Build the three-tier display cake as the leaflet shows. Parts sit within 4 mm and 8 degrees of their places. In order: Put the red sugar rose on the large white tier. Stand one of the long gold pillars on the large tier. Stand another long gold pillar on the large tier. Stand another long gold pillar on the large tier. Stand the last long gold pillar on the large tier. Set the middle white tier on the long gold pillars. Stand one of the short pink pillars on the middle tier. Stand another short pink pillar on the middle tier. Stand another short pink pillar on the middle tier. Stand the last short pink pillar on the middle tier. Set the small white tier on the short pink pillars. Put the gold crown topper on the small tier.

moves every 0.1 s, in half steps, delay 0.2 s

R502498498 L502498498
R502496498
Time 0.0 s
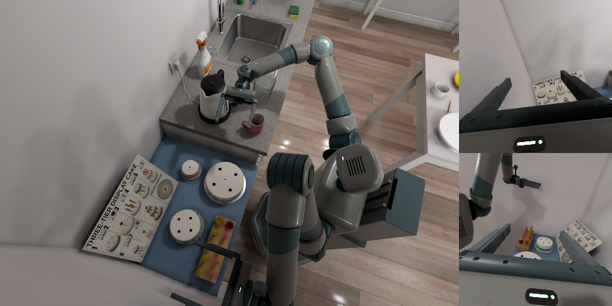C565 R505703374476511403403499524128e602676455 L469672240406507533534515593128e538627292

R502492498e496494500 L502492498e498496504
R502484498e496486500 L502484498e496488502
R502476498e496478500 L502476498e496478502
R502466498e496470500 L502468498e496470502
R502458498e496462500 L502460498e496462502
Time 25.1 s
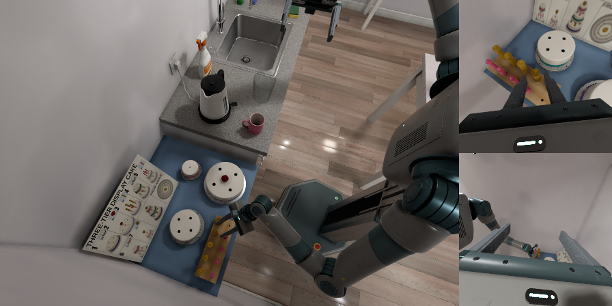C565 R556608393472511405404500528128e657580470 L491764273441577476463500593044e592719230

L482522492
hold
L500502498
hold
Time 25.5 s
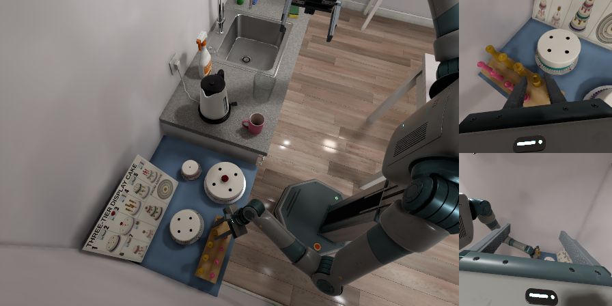C565 R555608393472511405404500528128e657580470 L485771271440577476463500593044e590719231

hold
L502498500500500500471
hold
hold
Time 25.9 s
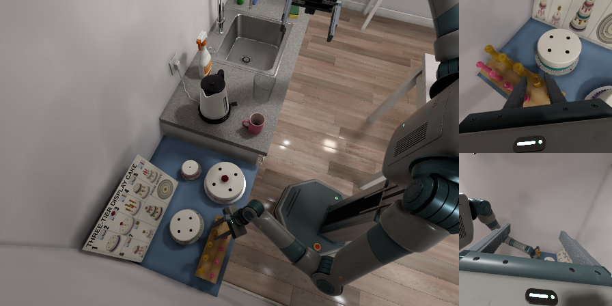C565 R556608393472511405404500528128e657580470 L485772271440577476463500593044e589719231

hold
L502496498
L502482498
L502466498
L502440500e488494496
L502418504500502500500e482492494
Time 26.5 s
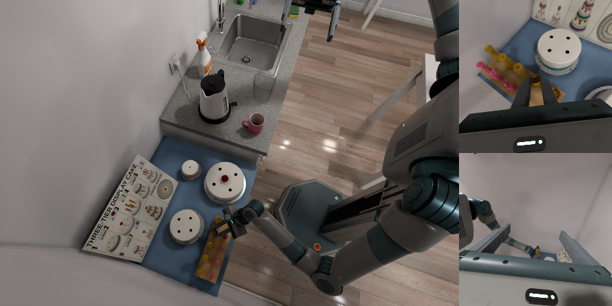C565 R556608393472511405404500528128e657580470 L485771271440577476463500593023e589718231

L502404522500508500500
L503404548500518500500
L504416578500526500500
L506432604500532500500
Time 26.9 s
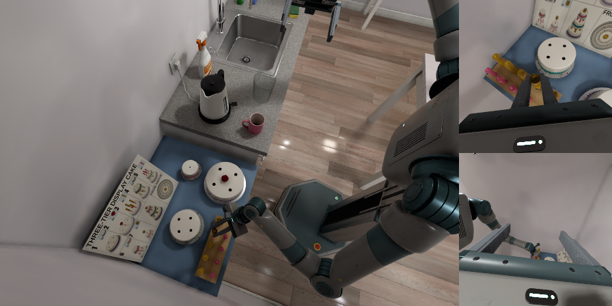C565 R556608393472511405404500528128e657581469 L485758273440577478465500594023e586716229

L507450620500534500500e459502545
L509462630500534500500e463506555
L509470634500534500500e463508561
L509476634500536500500e463506561
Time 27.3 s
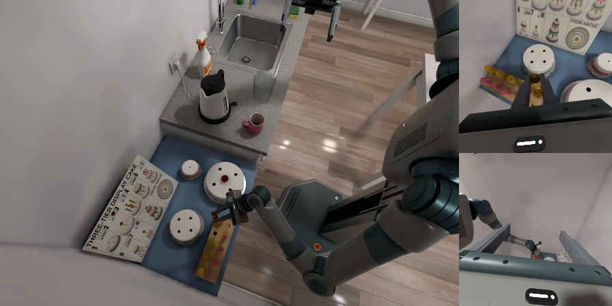C565 R556608393472511405404500528128e657581469 L486748288437577487480500598023e580715232

L509480634500536500500e465504563
L511484632502534500500e467502563
L511488632502534500500e467502565
L511494628502534500500e469502565
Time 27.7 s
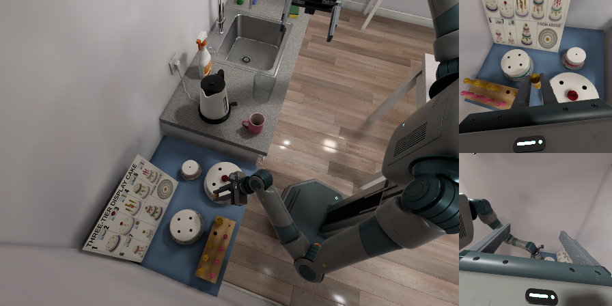C565 R556608393472511405404500528128e657581469 L487744310436577500500501600023e575717242

L511498626502534500500
L511506622502532500500
L511518614502532500500
L510530600500530500500
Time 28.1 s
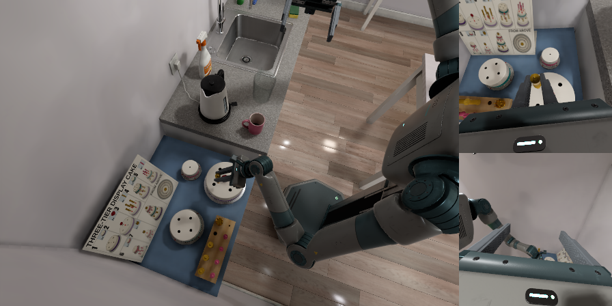C565 R556608393472511405404500528128e657581469 L488743332437577512519500598023e570717253

L510538572500524500500e499502534
L507536544e504506520
L504526518502508500500e506504510
hold
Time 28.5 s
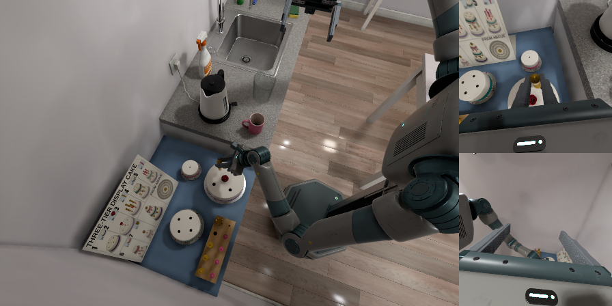C565 R556608393472511405404500528128e657580470 L490748351440577523537500593023e567717261

hold
hold
hold
L500510498
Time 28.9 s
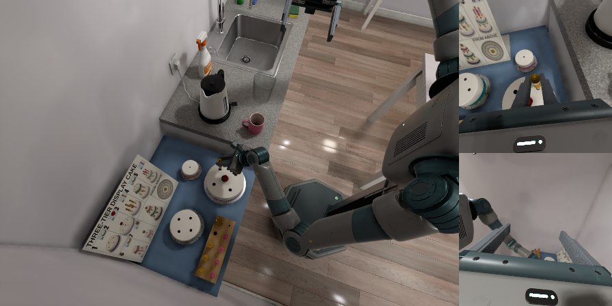C565 R556608393472511405404499528128e657580470 L490751352441577525539500592023e568717261

L500522498
L500534498
L500540498
L500548498
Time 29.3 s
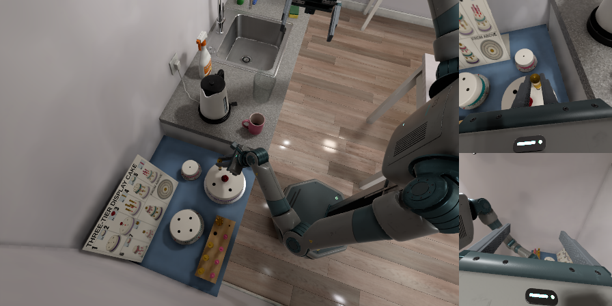C565 R556608393472511405404500528128e657580470 L490754352441577525539500592023e569718261

L502554498
L502550498
L502538498
L502522498
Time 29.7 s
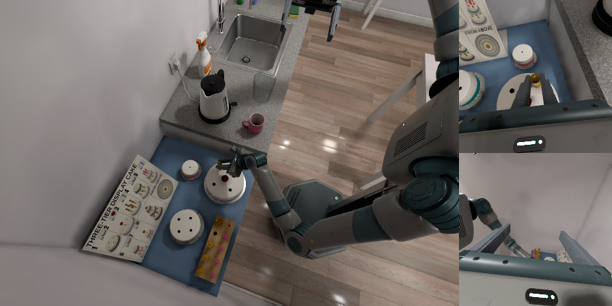C565 R556608393472511405404500528128e657580470 L490761352441577525539500592023e570719261

hold
hold
hold
L502498498500500500521
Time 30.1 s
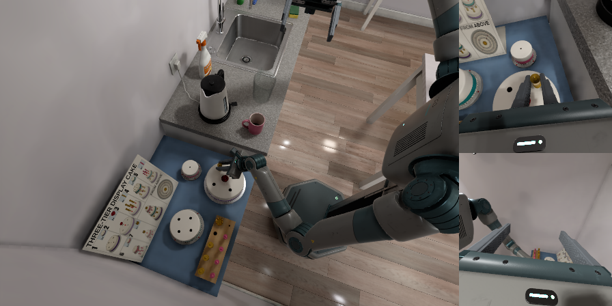C565 R556608393472511405404500528128e657580470 L490765352441577525539500592023e571719261

hold
hold
hold
hold
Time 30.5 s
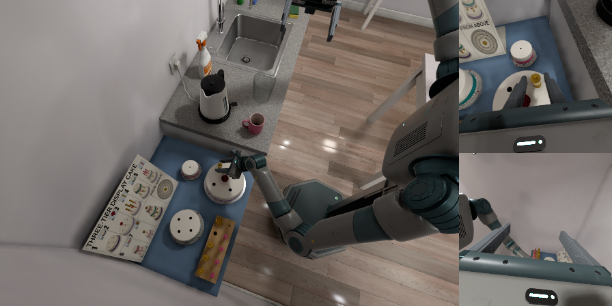C565 R556608393472511405404500528128e657580470 L490766352441577525539500592044e571719261

L504490498
L508480496e502502502
L516460492
L524446481500498500500
L521438450500488502500
L514444412500474500500
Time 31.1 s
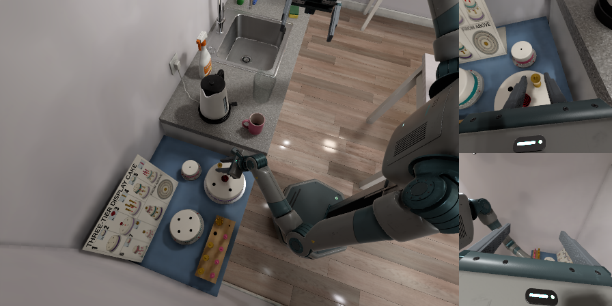C565 R556608393472511405404500528128e657581470 L491763352441577525539500592044e572719260

L505462378500464500500e527504449
L497478358500460500500e533504441
L495496350500460500500e539502437
L495504346498460500500e537498435
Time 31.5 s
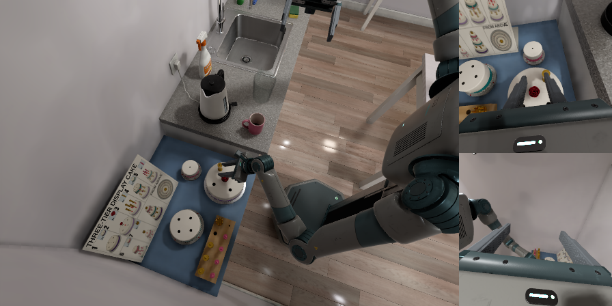C565 R556608393472511405404499528128e657581470 L493753337438577517525500597044e575720251

L495510346498460500500e537496437
L495512348498460500500e537496439
L493514350500460502500
L493514352500460502500
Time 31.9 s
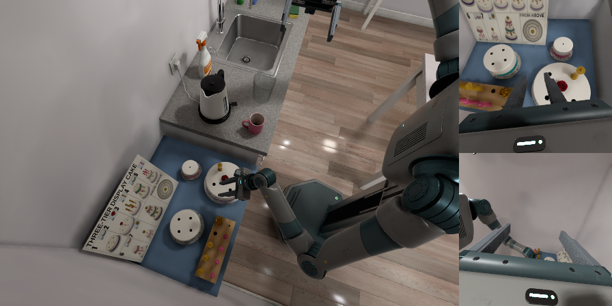C565 R556608393472511405404500528128e657580470 L492754315436577504506500600044e580719242

L495514352498460502500
L495514356498462500500e529490455
L495514358498462500500e527492461
L495514366500464500500e525492467
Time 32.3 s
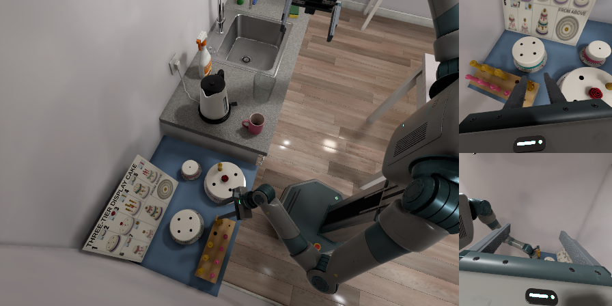C565 R556608393472511405404500528128e657581470 L491757290436577489483499598044e586718231

L496514390500470500500
L496512420498478500500
L497506454
L500502478
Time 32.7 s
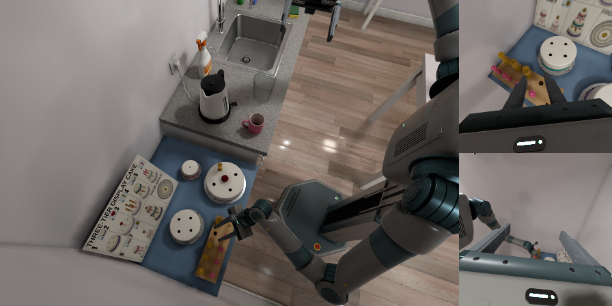C565 R556608393472511405404500528128e657581469 L490759267440577477463499593044e591716224

hold
hold
hold
L494510496
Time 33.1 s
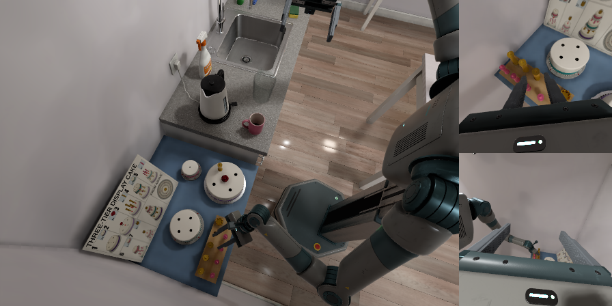C565 R556608393472511405404500528128e657581469 L489760262442577473458500591044e592715223

L482524492
L470542487
L462552483
L464548483
L470538485
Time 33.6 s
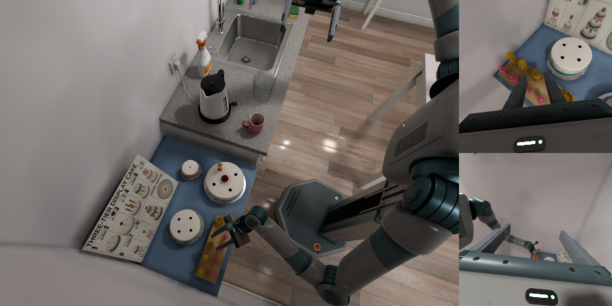C565 R556608393472511405404500528128e657581469 L486764261442576473458500591044e591715224

L482522490
hold
hold
hold
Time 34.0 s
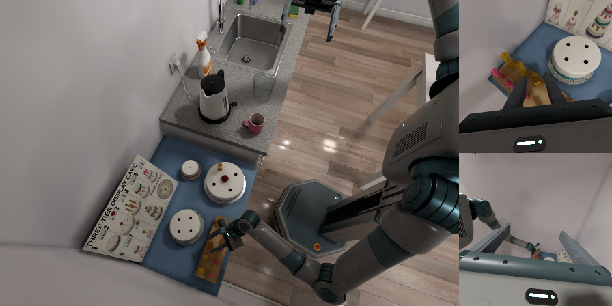C565 R555608393472511405404500528128e657581469 L480772258442577473458500591044e588715225

L502498500
hold
L502498500502500500471
hold
hold
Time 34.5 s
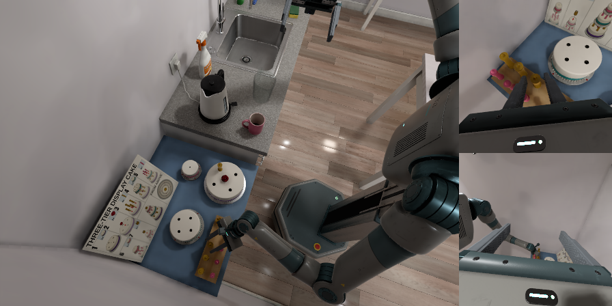C565 R556608393472511405404500528128e657581469 L480772258442576473458500591044e588715225

L502498498
L502490498
L502476498e498500502
L502452500
